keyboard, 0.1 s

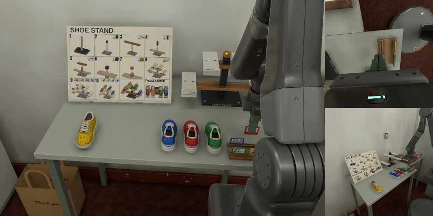R 290 608 711, 0 100 1, -8 1 -100, 2. Base. Camera 687, 0 60 80, 100 0 0

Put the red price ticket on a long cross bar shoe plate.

> a16 r6 w14 x2
